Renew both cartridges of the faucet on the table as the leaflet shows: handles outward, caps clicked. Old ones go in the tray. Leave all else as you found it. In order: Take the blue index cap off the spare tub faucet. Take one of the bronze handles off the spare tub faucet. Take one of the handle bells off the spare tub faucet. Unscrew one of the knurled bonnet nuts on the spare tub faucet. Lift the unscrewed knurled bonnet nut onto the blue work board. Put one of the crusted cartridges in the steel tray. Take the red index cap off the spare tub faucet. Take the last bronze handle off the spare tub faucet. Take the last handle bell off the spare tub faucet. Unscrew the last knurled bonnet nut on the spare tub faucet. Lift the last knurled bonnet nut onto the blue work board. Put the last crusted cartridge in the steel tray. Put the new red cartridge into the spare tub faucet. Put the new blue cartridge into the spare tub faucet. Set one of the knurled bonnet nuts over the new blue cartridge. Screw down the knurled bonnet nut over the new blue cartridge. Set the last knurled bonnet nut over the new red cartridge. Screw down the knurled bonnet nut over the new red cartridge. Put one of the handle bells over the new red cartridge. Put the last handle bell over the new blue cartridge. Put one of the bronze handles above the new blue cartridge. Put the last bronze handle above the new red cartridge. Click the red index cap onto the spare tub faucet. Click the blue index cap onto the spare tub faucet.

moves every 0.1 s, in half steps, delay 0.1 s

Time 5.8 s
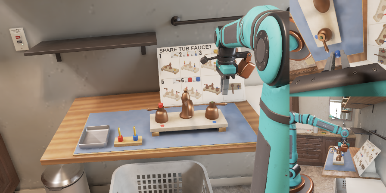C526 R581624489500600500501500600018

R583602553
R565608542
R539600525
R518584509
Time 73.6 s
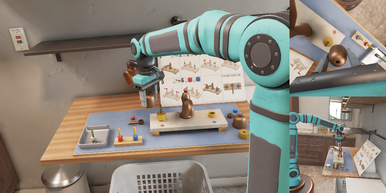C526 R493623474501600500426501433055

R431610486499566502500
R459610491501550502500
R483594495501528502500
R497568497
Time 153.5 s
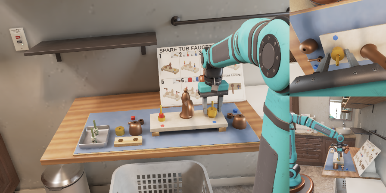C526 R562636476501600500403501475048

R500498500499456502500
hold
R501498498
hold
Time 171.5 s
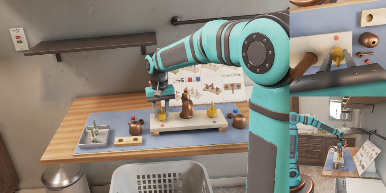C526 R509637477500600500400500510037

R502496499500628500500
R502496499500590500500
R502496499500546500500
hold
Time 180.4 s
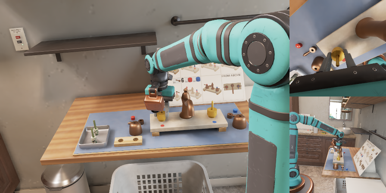C526 R509636477500600500586500449037

R501498498500636500500
R501498498500636500500
R501498498500636500500
R501498498500636500500
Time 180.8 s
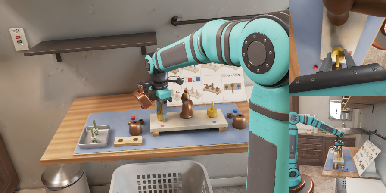C526 R509636477500600500521500402037

R502496499500636500500
R502496499500636500500
R502496499500636500500
R501496498500636500500
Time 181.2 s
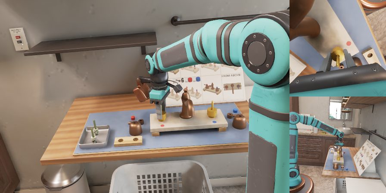C526 R509637477500600500442500419037

R501496498500636500500
R501496498500636500500
R502496499500636500500
R502496499500636500500
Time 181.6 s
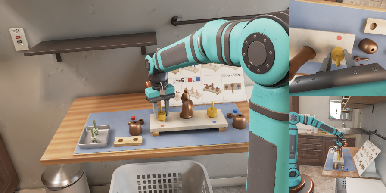C526 R509637477500600500401500489037

R502496499500636500500
R502496499500630500500
R502496499500590500500
R502496499500546500500
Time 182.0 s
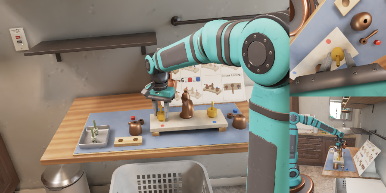C526 R509637477500600500420500560037

hold
hold
hold
R502496499500470500511
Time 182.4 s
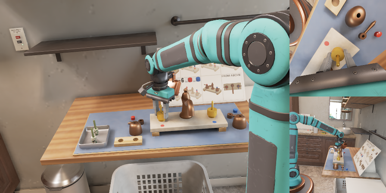C526 R509637477500600500424500565037

R502496499500438500500
R502496499500402500500
R501498498500382500500
R501498498500368500500
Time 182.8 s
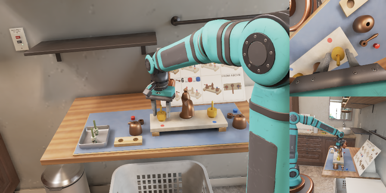C526 R509636477500600500402500521048

R501498498500364500500
R501498498500364500500
R501498498500364500500
R502498501500364500500
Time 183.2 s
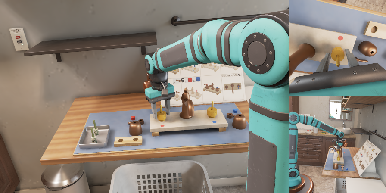C526 R509636477500600500418500442048

R502498501500364500500
R502498499500364500500
R501498498500364500500
R501496498500364500500
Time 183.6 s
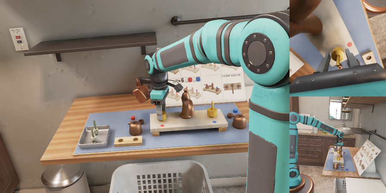C526 R509637477501600500488500401048

R501496498498364499500
R501498498498364499500
R501498498498364499500
R502498499500364500500
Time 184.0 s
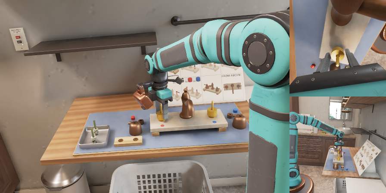C526 R509636477501600500566500425048

R502498499500364500500
R502498499500364500500
R500498500498372499500
R500498500498410499500
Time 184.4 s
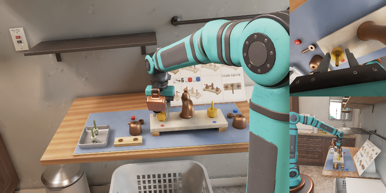C526 R509636477500600500600500497048

hold
hold
hold
hold
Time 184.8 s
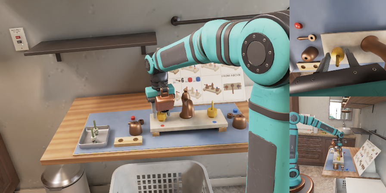C526 R509636477500600500599500517048

R501498498502528501460
R501498498502560501460
R501496498500596500463
R501496498500620500500
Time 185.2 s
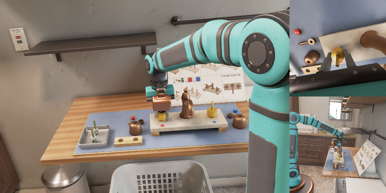C526 R509637477500600500599500487037

R501496498500632500500
R501496498502636501500
R501496498502636501500
R501496498502636501500
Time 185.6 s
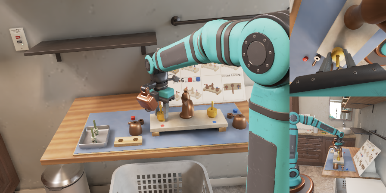C526 R509637477500600500558500419037

R501496498500636500500
R501496498502636501500
R501496498502636501500
R501496498502636501500
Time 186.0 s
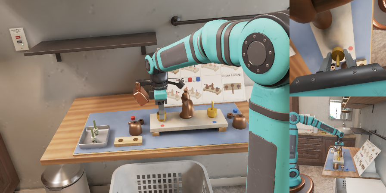C526 R509637477500600500479500402037

R501496498502636501500
R500496500502636501500
R500496500502636501500
R500496500502636499500
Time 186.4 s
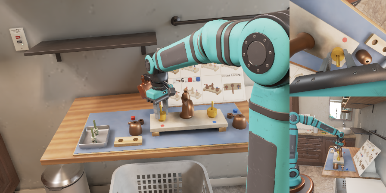C526 R509637476500600499414500450037

R500496500502636499500
R502496501502636499500
R502496501501636498500
R502494499500630500500
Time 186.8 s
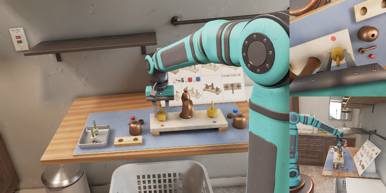C526 R509637477500600500404500529037

R501492498500594500500
hold
R501492498
hold
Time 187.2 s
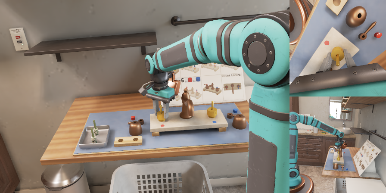C526 R509637477500600500423500563037

R501492498500504500500
hold
hold
R501492498500504500537
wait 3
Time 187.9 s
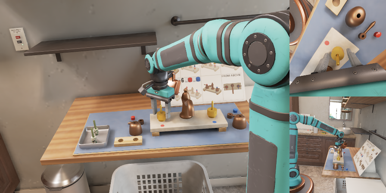C526 R509636477500600500424500565074

R502496499
R502478499
R501456498
R501432498500498500500
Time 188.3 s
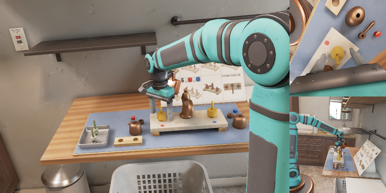C526 R509634477500600500424500565074

R495422497500492500500
R475430493500474500500
R447448490500452500500
R413478485500422500500
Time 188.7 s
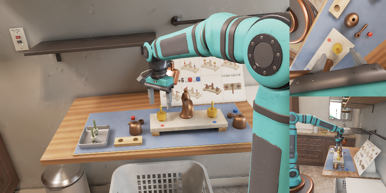C526 R507622476500600500418500558074

R389506481500398500500
R383538479500386500500
R395558482500390500500
R427566487499414502500
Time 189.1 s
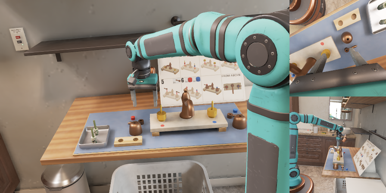C526 R488624473501600500400501501074

R459558491499440502500
R485538494499468502500
hold
hold
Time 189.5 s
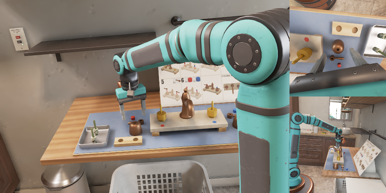C526 R481634472501600500406501467074

hold
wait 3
R504496501
hold
hold
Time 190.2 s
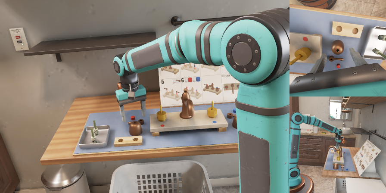C526 R481634472500600500406500467074

hold
R501514498
R501534498
R502556501
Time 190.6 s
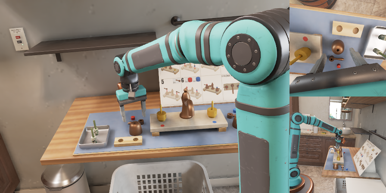C526 R481636472500600500406500467074

R502568499
R502566499
R501552498
R502530499
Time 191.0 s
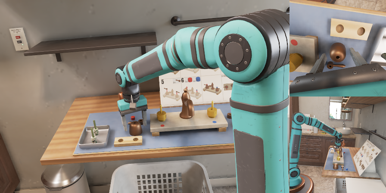C526 R481648472501600500406500467074

hold
hold
hold
R501498498500500500460
R501498498500500500460
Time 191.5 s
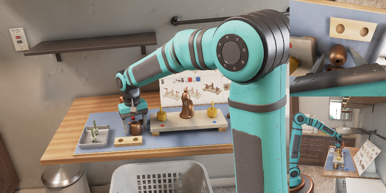C526 R481649472500600500406500467074

R502498499500500500460
R502496499500500500460
R502492499500498500490
R502472499499494502490
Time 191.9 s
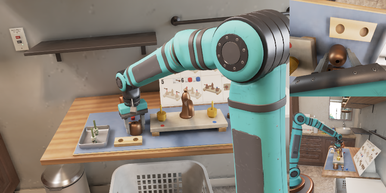C526 R481649472501600500406501466055

R504444499499484502490
R515406500500466500500
R528376503502448501500
R554364506500434500500
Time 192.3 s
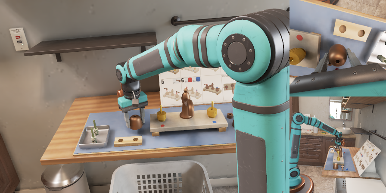C526 R483636472500600500413500450055

R580372511500426500500
R606402514500426500500
R620438518500432500500
R606478514500448500500
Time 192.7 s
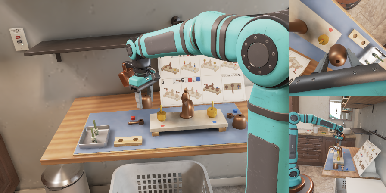C526 R499618475499600500443500418055

R578506511501464498500
R542514505
R518508501501492498500
hold
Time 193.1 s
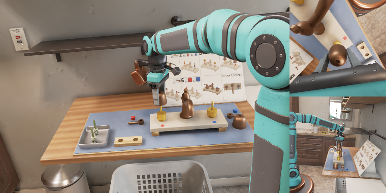C526 R509619477500600500457500410055

hold
hold
R502518501
R502538501
R502552501
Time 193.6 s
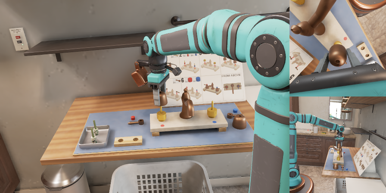C526 R509621477500600500457500410055

R501552498
R501540498
R501530498
R501526498
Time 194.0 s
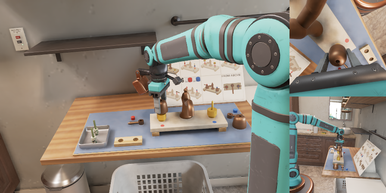C526 R509630477500600500457500410055

R501532496
R502538499
R502536499
R502528499
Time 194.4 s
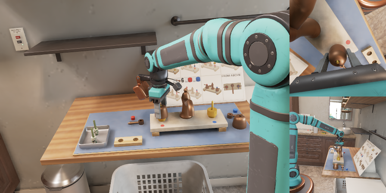C526 R509636477500600500457500410055

R501518498
hold
hold
hold
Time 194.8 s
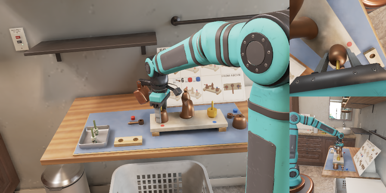C526 R509639477500600500457500410055

R501500498500500500519
hold
hold
hold
R502486499
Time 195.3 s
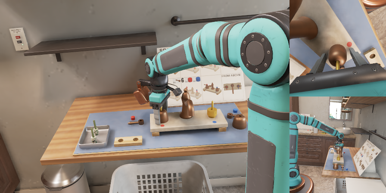C526 R509640477500600500457500410074

R502466499
R502442499
R501424498
R502406499500512500500
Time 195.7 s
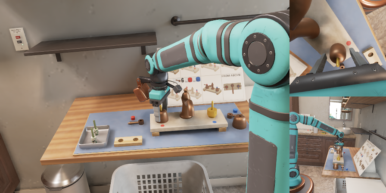C526 R509634477500600500457500410074

R506390500500532500500
R523380498500560500500
R547376494500584500500
R575388491500604500500
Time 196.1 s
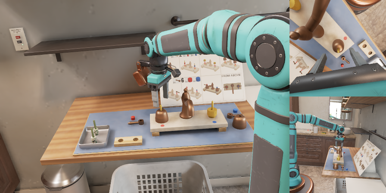C526 R511615477500600500438500422074

R603410488500616500500
R620442486500622500500
R630468485498624499500
R630490485498624499500
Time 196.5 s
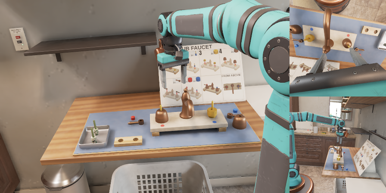C526 R529600475499600500402499481074

R630508487499624498500
R628522487501624498500
R625534488501624498500
R622544487501624498500
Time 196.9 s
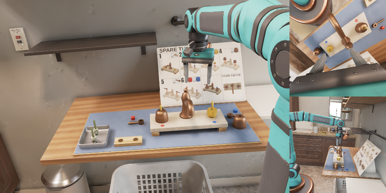C526 R551601473499600500416499554074

R622554487499624498500
R618566486499624498500
R617578488499624498500
R607590487499618498500
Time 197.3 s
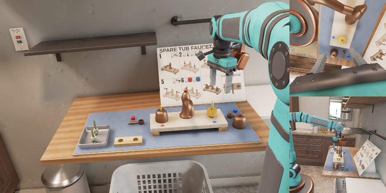C526 R572611471499600500477500597074

R592600489499608498500
R567598491499590498500
R541584494499566498500
R519558497501542498500
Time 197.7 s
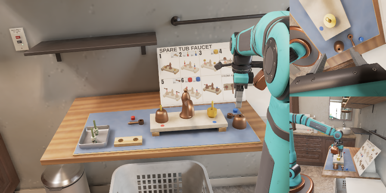C526 R587628470499600500539501592074

R507530498
hold
R499500498501500498500
hold
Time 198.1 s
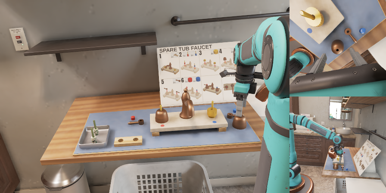C526 R589634470499600500551500586074

hold
R501514498
R501534498
R501556498
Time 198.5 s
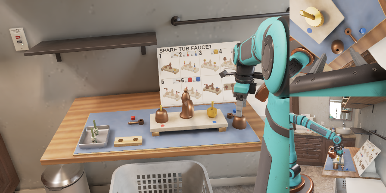C526 R589635470500600500551500586074

R498568499
R498564499
R499554498
R501530498
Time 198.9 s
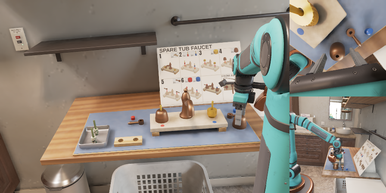C526 R589646470500600500551500586074

hold
hold
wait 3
R496498499
hold
